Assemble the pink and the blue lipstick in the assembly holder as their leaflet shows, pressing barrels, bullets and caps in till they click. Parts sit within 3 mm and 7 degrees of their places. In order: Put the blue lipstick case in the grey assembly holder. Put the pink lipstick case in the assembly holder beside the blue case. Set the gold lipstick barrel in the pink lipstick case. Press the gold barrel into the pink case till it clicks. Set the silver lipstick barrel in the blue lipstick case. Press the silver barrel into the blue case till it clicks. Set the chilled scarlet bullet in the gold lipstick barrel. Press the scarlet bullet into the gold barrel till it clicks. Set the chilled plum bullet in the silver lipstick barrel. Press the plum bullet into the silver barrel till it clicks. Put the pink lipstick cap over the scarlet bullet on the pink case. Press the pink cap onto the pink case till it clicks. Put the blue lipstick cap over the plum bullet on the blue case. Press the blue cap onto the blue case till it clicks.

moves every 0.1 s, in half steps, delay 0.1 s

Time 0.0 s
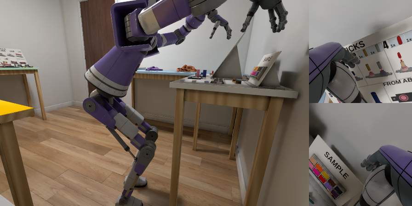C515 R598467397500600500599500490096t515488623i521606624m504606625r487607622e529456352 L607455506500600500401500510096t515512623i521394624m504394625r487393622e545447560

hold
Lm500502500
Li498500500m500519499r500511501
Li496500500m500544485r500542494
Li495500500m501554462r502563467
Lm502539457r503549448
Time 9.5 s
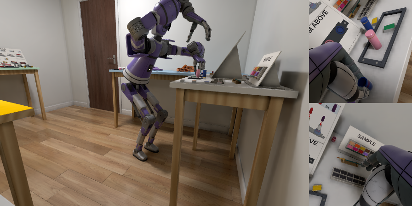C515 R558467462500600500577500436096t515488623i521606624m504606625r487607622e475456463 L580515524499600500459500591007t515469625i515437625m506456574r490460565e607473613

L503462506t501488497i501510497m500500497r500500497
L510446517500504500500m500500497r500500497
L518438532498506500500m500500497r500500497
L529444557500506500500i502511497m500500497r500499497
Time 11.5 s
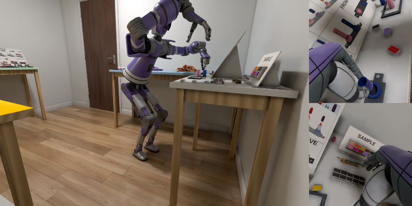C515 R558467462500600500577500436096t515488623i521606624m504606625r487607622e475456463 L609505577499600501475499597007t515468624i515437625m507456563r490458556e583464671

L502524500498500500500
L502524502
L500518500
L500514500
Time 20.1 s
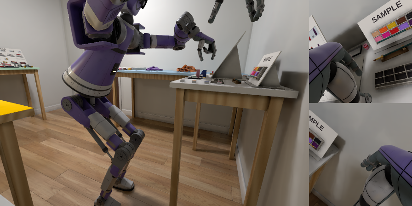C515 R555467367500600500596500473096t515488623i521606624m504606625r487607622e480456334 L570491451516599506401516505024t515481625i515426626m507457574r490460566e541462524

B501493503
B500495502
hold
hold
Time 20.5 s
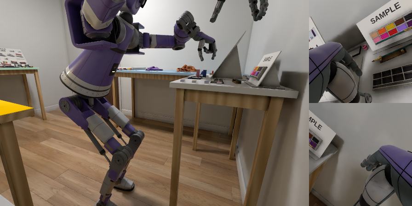C515 R556467365500600500596500473096t515488623i521606624m504606625r487607622e480456332 L569491450516599506401516504024t515481625i515426626m507457574r490460566e540462522

hold
hold
hold
L533508490
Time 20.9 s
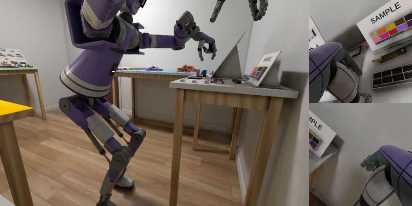C515 R556467365500600500596500473096t515488623i521606624m504606625r487607622e480456332 L569492450516599506401516504024t515481625i515426626m507457574r490460566e540462522

L566518482t500503500i500497500
L580524480
L584522482500498500500e509510477
L589524483e510506471
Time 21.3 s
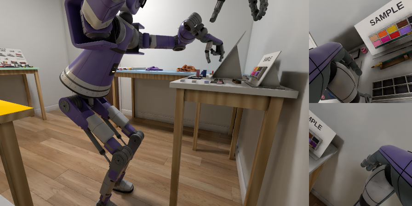C515 R556467365500600500596500473096t515488623i521606624m504606625r487607622e480456332 L581495447515599506401515504027t515483625i515424626m507457574r490460566e541465519

L593524485500498498500e510506467
L597524488502494498500e511508458
L598522492501492496500e512506452
L593522499501492496500
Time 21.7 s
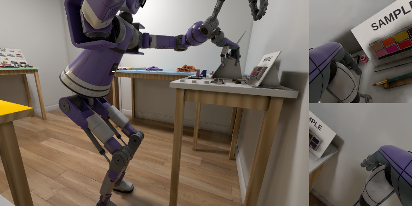C515 R556467365500600500596500473096t515488623i521606624m504606625r487607622e480456332 L601500443515599508401515501028t515483625i515423626m507457574r490460566e544466511

L585516504503492496500
L576514509504494498500
L570512512502496500500
L560510511
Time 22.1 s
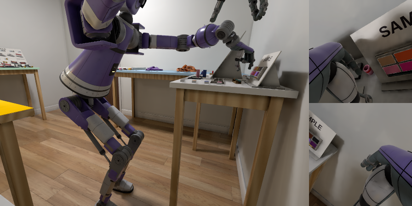C515 R556467365500600500596500473096t515488623i521606624m504606625r487607622e480456332 L621504444515598511401516495028t515483625i515423626m507457574r490460566e546467498

L553510506
L547512502498502498500
L540514499496506499500
L536516500494510499500
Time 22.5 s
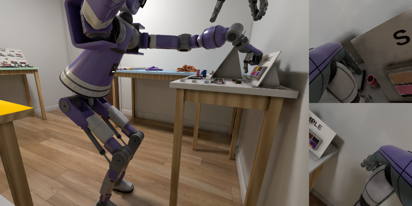C515 R556467365500600500596500473096t515488623i521606624m504606625r487607622e480456332 L632507445515598510401515496028t515483625i515423626m507457574r490460566e546468491

L528514499494510499500
L514508500498506496500
L504502498
hold
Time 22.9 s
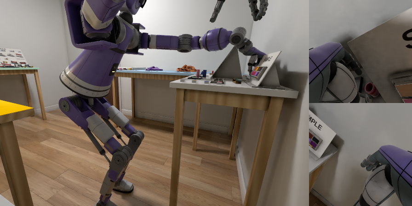C515 R556467365500600500596500473096t515488623i521606624m504606625r487607622e480456332 L637509445516598507401516501028t515483625i515423626m507457574r490460566e546469489

hold
L500514500498500502500t500496500i499503500
L500528500t500493500i499505500
L500530500i500506500
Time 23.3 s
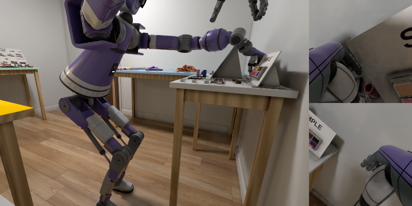C515 R556467365500600500596500473096t515488623i521606624m504606625r487607622e480456332 L637510445516599506401516501027t515483625i515423626m507457574r490460566e546470489

L500522500t500495500i500507500
L500512500t500495500i500507500
Lt500495500i500507500
Lt500495500i501507500
